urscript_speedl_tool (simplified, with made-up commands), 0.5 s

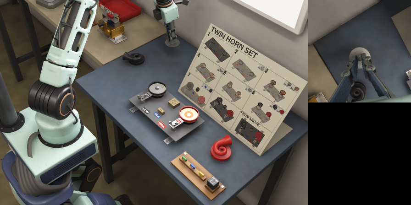R 80 940 1289, 19 98 10, 43 1 -90, 12. Base. Camera 1056, 0 72 69, 100 -1 0

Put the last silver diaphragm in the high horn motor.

speedl(in_tool([-0.131, 0.256, -0.028, 0.00, 0.00, 0.00]), a=5)
rq_move(254)
set_base([0.000, 0.000, 0.000])
